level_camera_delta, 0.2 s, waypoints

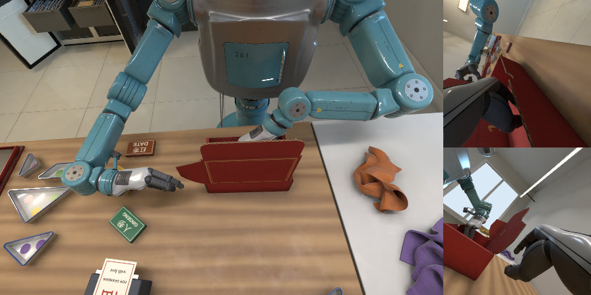R -156 526 221, 77 64 -4, 63 -76 -16, 17, tips 15 24 125, 15 70 125, 6 43 74. L 47 617 329, 2 93 -35, 100 1 7, 5, tips 15 -34 122, 15 -63 124, 7 -44 68. Base. Camera 633, -6 84 53, 100 7 0

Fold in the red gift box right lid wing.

R527504511500500500497t500503499i500499500m500500500 L505512501502500497506t500505502i500498501m499500501
